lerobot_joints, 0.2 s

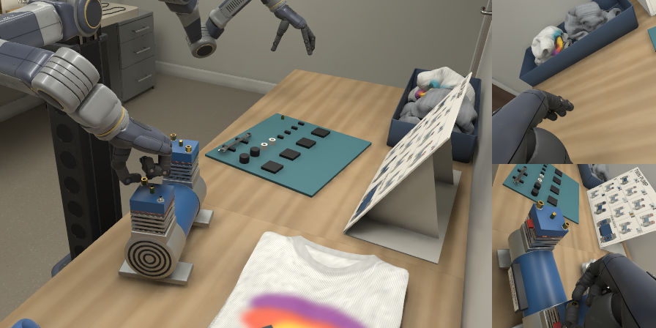R joints 84 86 -82 69 119 -86 -75, 427 -468 977, 0 0 -100, 50 86 0, 2, tips 19 34 106, 18 58 108, 6 45 69, -10 42 62, -21 40 56. L joints 93 47 -51 116 50 -98 5, 373 447 975, 0 0 -100, -97 -26 0, 96, tips 15 12 123, 21 -106 124, 4 -106 125, -13 -107 122, -28 -104 102. Torso joints 556. Base. Camera 857 -1070 1425, -33 81 -49, 91 40 5
{"right_j1.pos": 84.1, "right_j2.pos": 86.0, "right_j3.pos": -82.2, "right_j4.pos": 68.6, "right_j5.pos": 119.1, "right_j6.pos": -86.3, "right_j7.pos": -75.3, "right_grip.pos": 2, "right_thumb_x.pos": 18.7, "right_thumb_y.pos": 34.3, "right_thumb_z.pos": 105.9, "right_index_x.pos": 18.4, "right_index_y.pos": 57.9, "right_index_z.pos": 107.7, "right_middle_x.pos": 6.3, "right_middle_y.pos": 44.5, "right_middle_z.pos": 69.2, "right_ring_x.pos": -9.5, "right_ring_y.pos": 41.9, "right_ring_z.pos": 62.3, "right_little_x.pos": -20.9, "right_little_y.pos": 40.1, "right_little_z.pos": 56.1, "left_j1.pos": 92.6, "left_j2.pos": 46.8, "left_j3.pos": -51.4, "left_j4.pos": 115.7, "left_j5.pos": 49.5, "left_j6.pos": -98.0, "left_j7.pos": 4.9, "left_grip.pos": 100, "left_thumb_x.pos": 15.1, "left_thumb_y.pos": 12.0, "left_thumb_z.pos": 123.1, "left_index_x.pos": 21.1, "left_index_y.pos": -105.7, "left_index_z.pos": 124.2, "left_middle_x.pos": 4.0, "left_middle_y.pos": -106.2, "left_middle_z.pos": 125.3, "left_ring_x.pos": -12.5, "left_ring_y.pos": -106.9, "left_ring_z.pos": 121.5, "left_little_x.pos": -28.1, "left_little_y.pos": -104.4, "left_little_z.pos": 102.2, "t1.pos": 555.6, "forward.pos": 0.0, "left.pos": 0.0, "turn_left.pos": 0.0}

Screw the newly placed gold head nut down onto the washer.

{"right_j1.pos": 84.0, "right_j2.pos": 86.1, "right_j3.pos": -82.2, "right_j4.pos": 68.5, "right_j5.pos": 119.2, "right_j6.pos": -86.4, "right_j7.pos": -75.3, "right_grip.pos": 5, "right_thumb_x.pos": 13.2, "right_thumb_y.pos": 33.3, "right_thumb_z.pos": 106.0, "right_index_x.pos": 23.0, "right_index_y.pos": 59.7, "right_index_z.pos": 107.9, "right_middle_x.pos": 6.2, "right_middle_y.pos": 44.5, "right_middle_z.pos": 68.4, "right_ring_x.pos": -9.6, "right_ring_y.pos": 41.9, "right_ring_z.pos": 62.5, "right_little_x.pos": -21.3, "right_little_y.pos": 40.2, "right_little_z.pos": 55.3, "left_j1.pos": 92.8, "left_j2.pos": 46.7, "left_j3.pos": -51.4, "left_j4.pos": 115.8, "left_j5.pos": 49.6, "left_j6.pos": -98.0, "left_j7.pos": 4.8, "left_grip.pos": 100, "left_thumb_x.pos": 15.1, "left_thumb_y.pos": 12.0, "left_thumb_z.pos": 123.1, "left_index_x.pos": 21.1, "left_index_y.pos": -105.7, "left_index_z.pos": 124.2, "left_middle_x.pos": 4.0, "left_middle_y.pos": -106.2, "left_middle_z.pos": 125.3, "left_ring_x.pos": -12.5, "left_ring_y.pos": -106.9, "left_ring_z.pos": 121.5, "left_little_x.pos": -28.1, "left_little_y.pos": -104.4, "left_little_z.pos": 102.2, "t1.pos": 555.6, "forward.pos": 0.3, "left.pos": -0.2, "turn_left.pos": 0.0}
